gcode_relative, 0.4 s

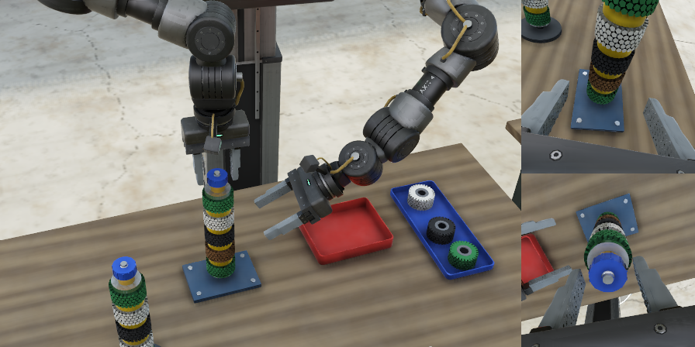R 527 -143 1035, -1 0 -100, 5 -100 0, 52. L 525 -51 912, 2 -87 -50, -100 -2 0, 80. Camera 1532 -260 1890, -75 15 -64, 19 98 1

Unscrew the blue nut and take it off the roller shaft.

T1 G91 G1 X-0.5 Y0.1 Z-5.1
